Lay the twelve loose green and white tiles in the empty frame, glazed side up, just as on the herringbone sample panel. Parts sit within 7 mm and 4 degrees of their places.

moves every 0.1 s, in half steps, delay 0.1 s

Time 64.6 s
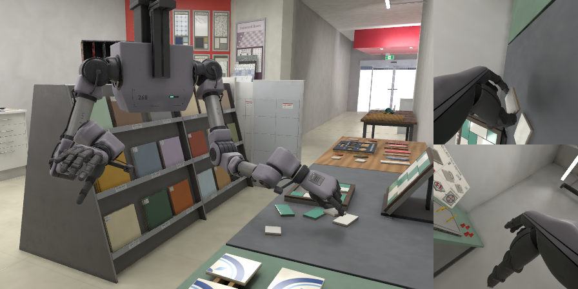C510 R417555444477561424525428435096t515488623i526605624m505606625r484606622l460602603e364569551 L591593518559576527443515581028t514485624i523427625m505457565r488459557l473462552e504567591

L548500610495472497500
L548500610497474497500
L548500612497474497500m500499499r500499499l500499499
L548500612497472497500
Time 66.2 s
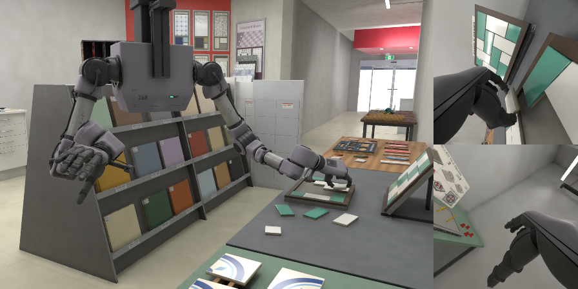C510 R417555444477561424525428435096t515488623i526605624m505606625r484606622l460602603e364569551 L620597590542575552410525536029t514485624i523427625m505455562r488457555l472460551e527563638

hold
hold
L499504496500498500500
L499506494500496500500
L499506496
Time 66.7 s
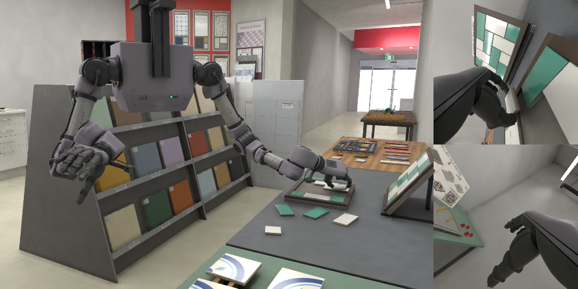C510 R417555444477561424525428435096t515488623i526605624m505606625r484606622l460602603e364569551 L620598590541575552410525535029t514485624i523427625m505455562r488457555l472460551e527563636

L500504498
L500508500
L500512500
L502512500
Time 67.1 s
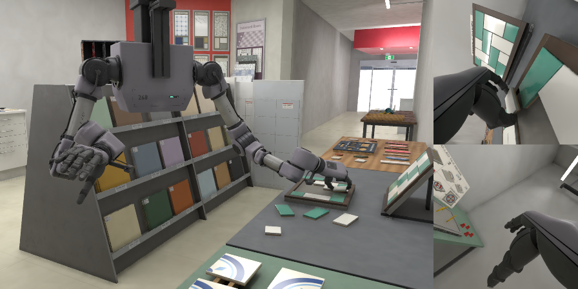C510 R417555444477561424525428435096t515488623i526605624m505606625r484606622l460602603e364569551 L620599589541575553409525534029t514485624i523427625m505455562r488457555l472460551e526564635

L502510500t501489499i499511498
L502508500t501496500i500504500
Lt500501500i500499500
L502502498
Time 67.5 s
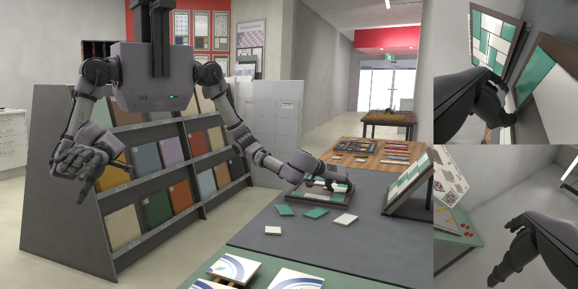C510 R417555444477561424525428435096t515488623i526605624m505606625r484606622l460602603e364569551 L620601589541575553409525534030t513485625i523426626m505455562r488457555l472460551e526564635

Lt500501500i500499500
hold
Lt500503500i500497500
Lt501506500i501493500m500501503r500501503l500501502
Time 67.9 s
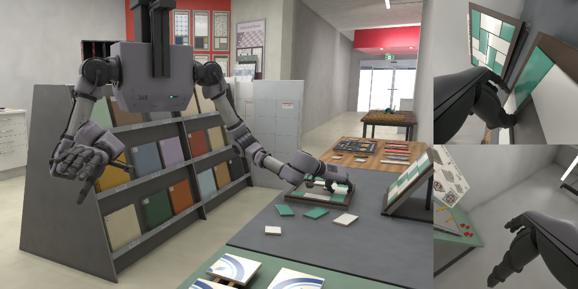C510 R417555444477561424525428435096t515488623i526605624m505606625r484606622l460602603e364569551 L620601589541575553409525534032t513487625i523425626m505455562r488457555l472460551e526564634

Lt501506500i501492500m500502507r500501505l501502505
Lt502506500m500502507r500501505l501502506
Lm500500507r500501506l500501505
L498492500498498500500t502504500m500500505r500501505l500500504
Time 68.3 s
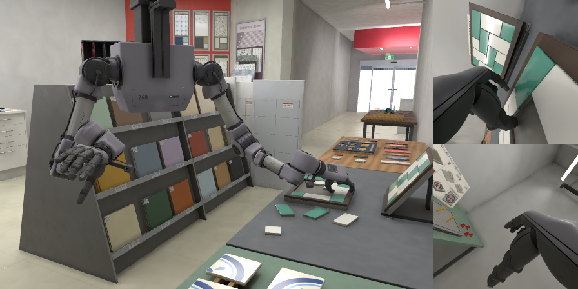C510 R417555444477561424525428435096t515488623i526605624m505606625r484606622l460602603e364569551 L620601589541575553409525534039t513491625i524417626m505457570r488459561l473462556e526564634

L496480501t503504500r500501504
L490464490500502500500t501500500
L480452476500504502500t500497500m500500501r500500501
L464450457503508503500r500500501
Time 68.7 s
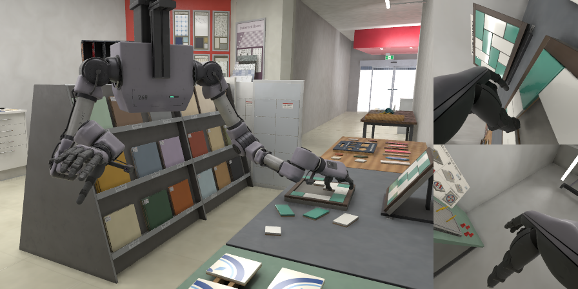C510 R417555444477561424525428435096t515488623i526605624m505606625r484606622l460602603e364569551 L618595587541575552410525534042t516494625i524416626m505457574r489460565l473462559e526563635

L447456440503512505500
L436472424503514505500
L429488416505516505500
L422496411506518507500
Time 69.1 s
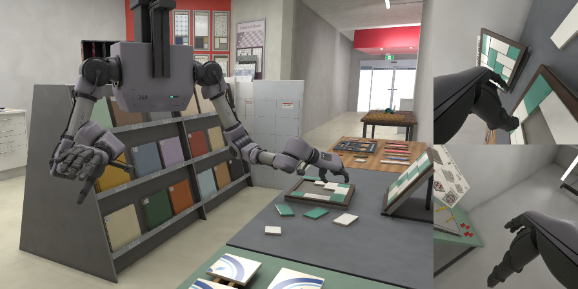C510 R417555444477561424525428435096t515488623i526605624m505606625r484606622l460602603e364569551 L607588574543575550412521543040t515492625i524416626m505457574r489460566l473462559e518568624

L423500413506518507500
L425506415506516507500
L427516414506516507500
L436528424503516505500
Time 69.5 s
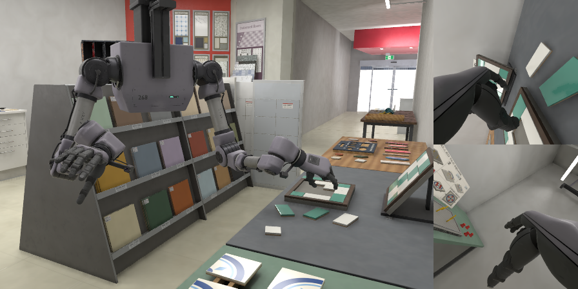C510 R417555444477561424525428435096t515488623i526605624m505606625r484606622l460602603e364569551 L590588554545575548418515555040t515492625i524416626m505457574r489460566l473462559e503572608

L447536438503512505500
L464536457503508503500
L477528472500506502500
L489516488
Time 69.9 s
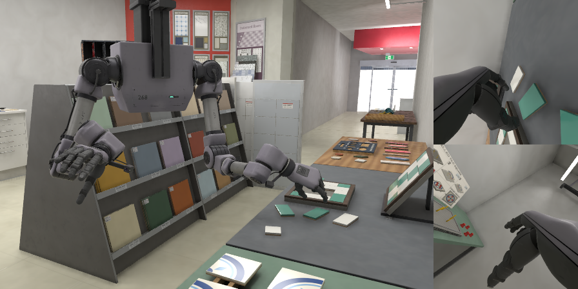C510 R417555444477561424525428435096t515488623i526605624m505606625r484606622l460602603e364569551 L580595542547575546422511562040t515492625i524416626m505457574r489460566l473462559e494571601

L495506497500502500500
L500502500
hold
hold
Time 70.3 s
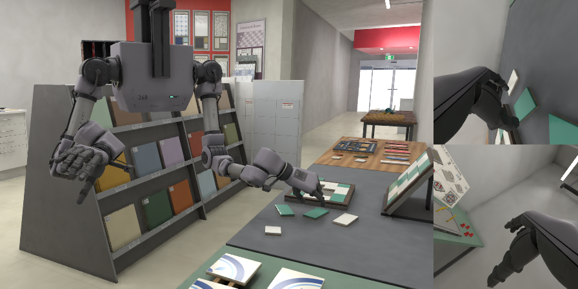C510 R417555444477561424525428435096t515488623i526605624m505606625r484606622l460602603e364569551 L579597541548575545423511563040t515492625i524416626m505457574r489460566l473462559e494572601

hold
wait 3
L510522508
L518542514500500502500t500501500i500501500
L519544518t500497500i500503500
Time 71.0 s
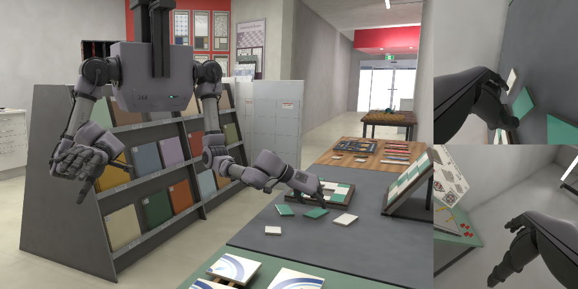C510 R417555444477561424525428435096t515488623i526605624m505606625r484606622l460602603e364569551 L581601542547576546423510563040t515492625i524417626m505457574r489460566l473462559e495572603

L516538517
L510526510
L506516507t500497500i500503500
L503508503i499505500
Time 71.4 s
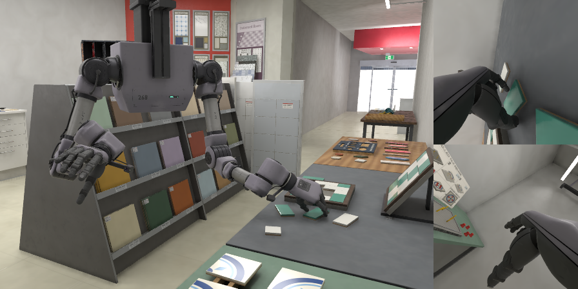C510 R417555444477561424525428435096t515488623i526605624m505606625r484606622l460602603e364569551 L583607545547576546423510563035t515489625i523420626m505457574r489460566l473462559e498572606

L502506502t500497500i500505500
Lt501497500i500505500
Lt501496500i499506500
Lt501496500i499506500
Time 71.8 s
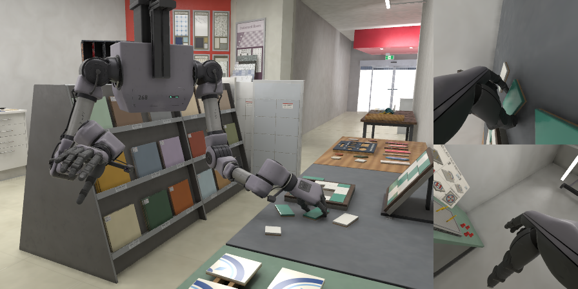C510 R417555444477561424525428435096t515488623i526605624m505606625r484606622l460602603e364569551 L584607545547576545423510563031t514487624i523425626m505457574r489460566l473462559e498572606

Lt501495500i499506500
Lt501497500i499505499
Lt501492499i499509498m500500498r500500498l500500498
L499502504t502487498i499514496m500500497r500500497
L500488508t502487498m500500497r500500497l500500497
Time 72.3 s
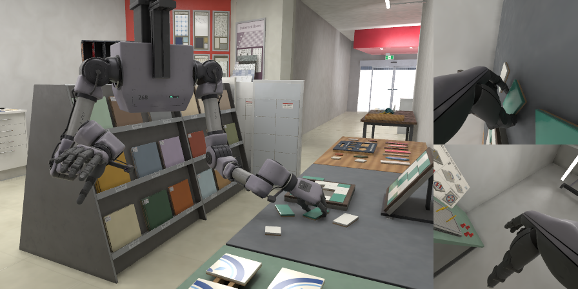C510 R417555444477561424525428435096t515488623i526605624m505606625r484606622l460602603e364569551 L584607545547576545423510563028t514486624i523427626m505457572r489460564l473462558e498572606

L504472516502498500500t502486498i499515497m500500497r500500497
L515452529499494496500t502485498i499514497m500500497r500500497l500500498
L526440550497490495500m500500497r500500497l500500498
L540446577495484495500
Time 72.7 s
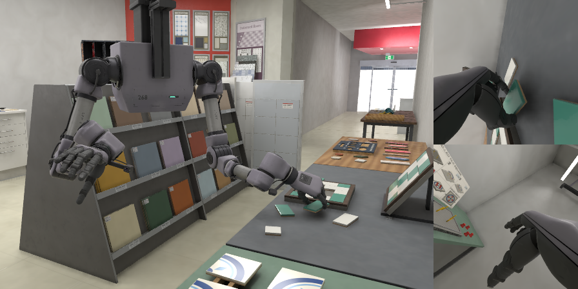C510 R417555444477561424525428435096t515488623i526605624m505606625r484606622l460602603e364569551 L587598552547575546421512560028t514486624i523428626m505457569r489460561l473462555e500573611

L549462598494480493500m500500497r500499497l500499498
L556476612494478491500
L556492612496478491500m500500497r500499498l500499498
L553498605496480491500
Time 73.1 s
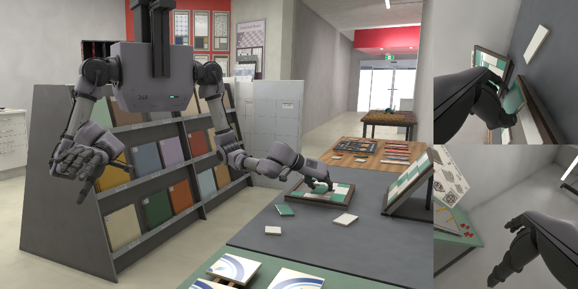C510 R417555444477561424525428435096t515488623i526605624m505606625r484606622l460602603e364569551 L598593575543575550413519546028t514486624i523428626m505457565r488459558l473461553e512570630

L548500592496482491500m500499498r500499498l500499498
L534506568497486495500
L523514546499490496500
L511518522
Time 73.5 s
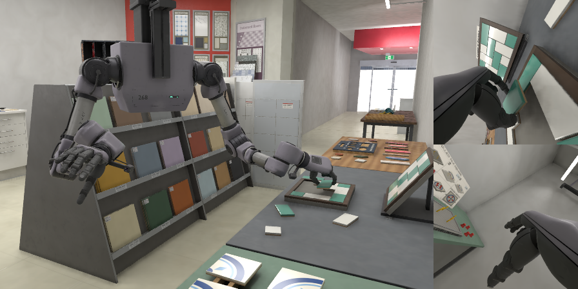C510 R417555444477561424525428435096t515488623i526605624m505606625r484606622l460602603e364569551 L606594591542574552410525536029t514486624i523428626m505456563r488458556l472460551e520565643

L504516507
hold
L500502500
hold
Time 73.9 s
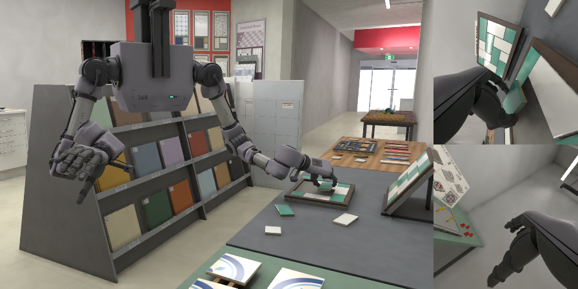C510 R417555444477561424525428435096t515488623i526605624m505606625r484606622l460602603e364569551 L606596592542574553410525536029t514486624i523428626m505456563r488458556l472460551e519565644

hold
L498504492498500500500
L499508486
L499506488498500498500
L498504492
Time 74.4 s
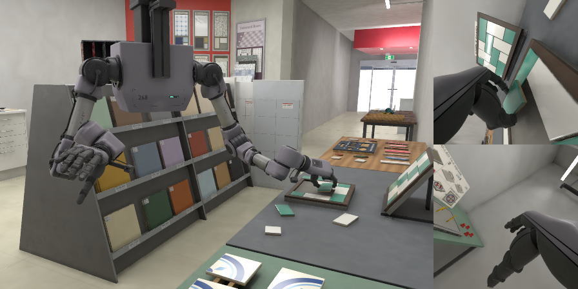C510 R417555444477561424525428435096t515488623i526605624m505606625r484606622l460602603e364569551 L606598590541575552410525536029t514486624i523428626m505456563r488458556l472460551e519566641

L500504498
L500504500
L500508500
L500512500
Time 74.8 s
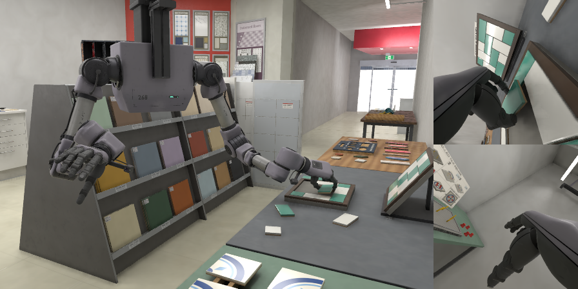C510 R417555444477561424525428435096t515488623i526605624m505606625r484606622l460602603e364569551 L606598590542575552410526535029t514486624i523428626m505456563r488458556l472460551e518566641

L500512498
L502510498t501489499i499510498m500499499r500499500
L504506499t501496500i500504500m500500499r500499500
L504504499t500501500i500499500m500501500r500501500
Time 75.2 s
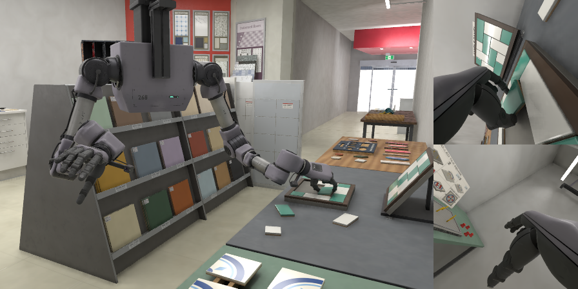C510 R417555444477561424525428435096t515488623i526605624m505606625r484606622l460602603e364569551 L606601589542575552410526535029t514486624i523428626m505455563r488457556l472460551e517567640

Lm500501501r500501500
Lt500501500
Li500499500
Lt500503500i500497500
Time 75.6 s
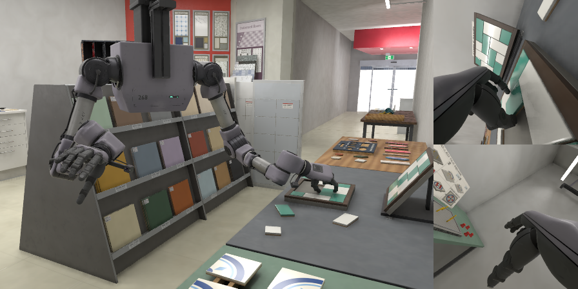C510 R417555444477561424525428435096t515488623i526605624m505606625r484606622l460602603e364569551 L607601589542575552410526535030t513487624i523427626m505456564r488458556l472460551e518567640

Lt501507500i501492500m500500503r500501503l500501502
Lt502510500i501491500m500500506r500501505l500501504
Lt502509500m500500506r500500507l500501504
Lt502508500m500500506r500501506l500501505
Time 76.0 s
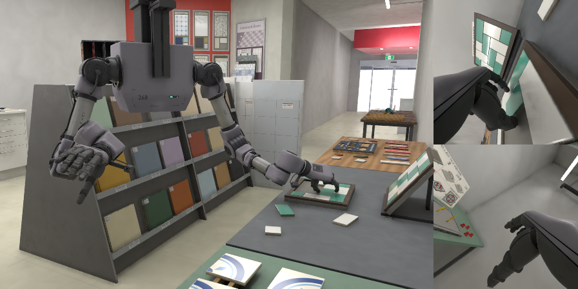C510 R417555444477561424525428435096t515488623i526605624m505606625r484606622l460602603e364569551 L607601589542575552410526536040t513492624i524418626m505456568r488459560l473461554e518567640

L498492500498498502500t503506500m500500505r500501505l500501504
L500480500497500503500l500501503
L502466491491502506500t501500500
L504460481486504509500t499496500l500500501
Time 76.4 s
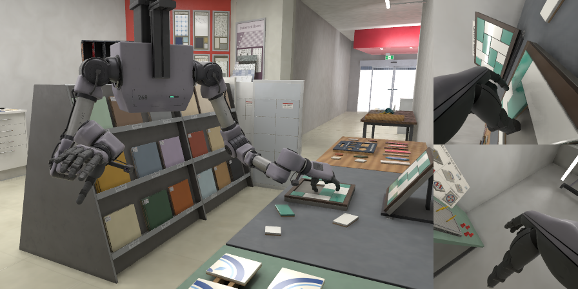C510 R417555444477561424525428435096t515488623i526605624m505606625r484606622l460602603e364569551 L607598589541576550410525535047t516498624i524417626m505456574r489460565l473462559e520566641

L506466464475508516500t499494500
L506478447467512524500t499494500
L506488437460514530500
L507496433456516533500
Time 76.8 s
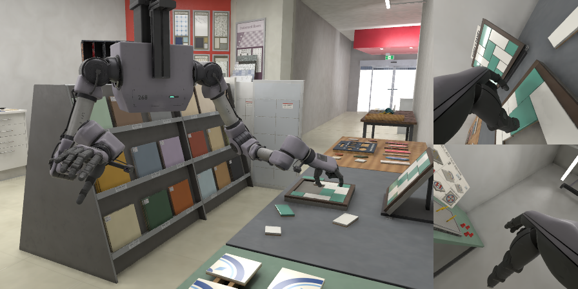C510 R417555444477561424525428435096t515488623i526605624m505606625r484606622l460602603e364569551 L608593579532590531409519537041t515492624i524417626m505456574r489460566l473462559e527561642

L508498428455516537500
L510498428455516537500
L510500426456516539500
L510502428456516539500
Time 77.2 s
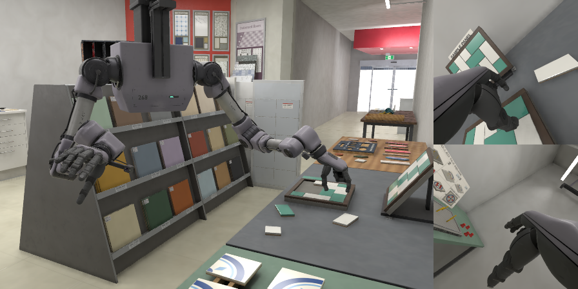C510 R417555444477561424525428435096t515488623i526605624m505606625r484606622l460602603e364569551 L608593562507600496410508543040t515491624i524417626m505456574r489460566l473462559e538555642

L510504428457516538500
L511506430459516538500
L510510436463514535500
L509516449470510529500
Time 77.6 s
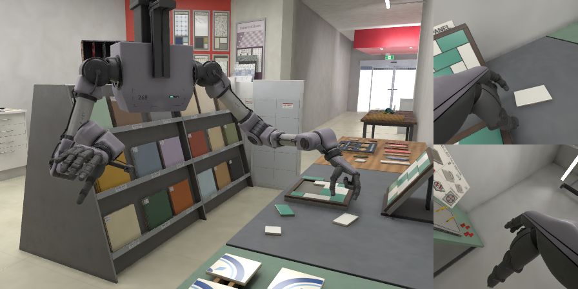C510 R417555444477561424525428435096t515488623i526605624m505606625r484606622l460602603e364569551 L609593545477592468415497553040t515491624i524417626m505456574r489460566l473462559e544551634

L506522462479508523500
L502518475487506513500
L499510488493502506500
hold
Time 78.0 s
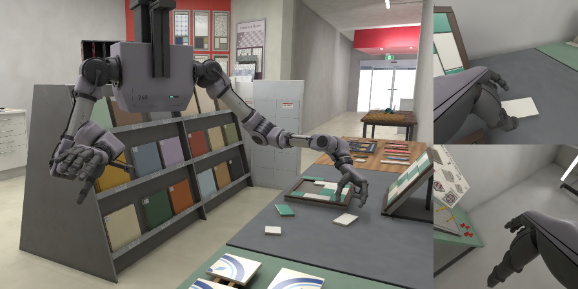C510 R417555444477561424525428435096t515488623i526605624m505606625r484606622l460602603e364569551 L610597538462582457419493559040t515491624i524417626m505456574r489460566l473462559e546550626

L500502500
hold
L500502500
L494520493
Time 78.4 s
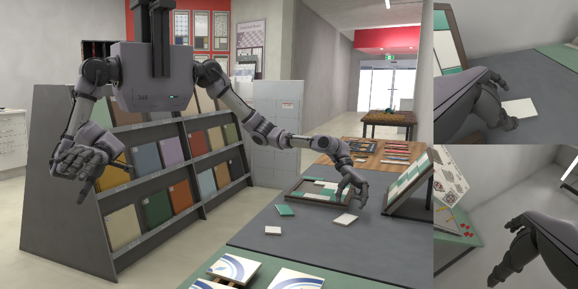C510 R417555444477561424525428435096t515488623i526605624m505606625r484606622l460602603e364569551 L610597537462581456419493558040t515491624i524417626m505456574r489460566l473462559e546550626

L488542482502500500500t500501500i500501500
L485546479t501497500i500503500
L486540485502502500500
L492528492t500501500i500501500
